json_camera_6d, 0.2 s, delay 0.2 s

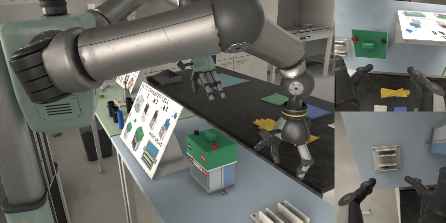R 332 149 794, 7 92 38, -40 -32 86, 65, tips 0 -42 145, 23 102 129, 0 41 146, -23 103 129. L 127 -64 1035, 7 93 36, -41 -30 86, 79, tips 0 49 145, 23 -101 130, 0 -47 147, -23 -99 133. Base. Camera 643, -7 -93 -37
{"right": {"position": [0.332, 0.149, 0.794], "rotation": [-0.915, 0.208, -0.347, -0.399, -0.324, 0.858], "gripper": 0.065, "thumb": [0.000, -0.042, 0.145], "index": [0.023, 0.102, 0.129], "middle": [0.000, 0.041, 0.146], "ring": [-0.023, 0.103, 0.129]}, "left": {"position": [0.127, -0.064, 1.035], "rotation": [-0.910, 0.209, -0.357, -0.407, -0.305, 0.861], "gripper": 0.079, "thumb": [0.000, 0.049, 0.145], "index": [0.023, -0.101, 0.130], "middle": [0.000, -0.047, 0.147], "ring": [-0.023, -0.099, 0.133]}, "base": [0.000, 0.000, 0.000]}

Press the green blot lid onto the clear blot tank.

{"right": {"position": [0.332, 0.149, 0.794], "rotation": [-0.915, 0.208, -0.347, -0.399, -0.324, 0.858], "gripper": 0.066, "thumb": [0.000, -0.043, 0.145], "index": [0.023, 0.102, 0.129], "middle": [0.000, 0.041, 0.146], "ring": [-0.023, 0.103, 0.129]}, "left": {"position": [0.126, -0.066, 1.041], "rotation": [-0.910, 0.209, -0.358, -0.408, -0.309, 0.859], "gripper": 0.080, "thumb": [0.000, 0.050, 0.145], "index": [0.023, -0.103, 0.129], "middle": [0.000, -0.048, 0.147], "ring": [-0.023, -0.104, 0.129]}, "base": [0.000, 0.000, 0.000]}
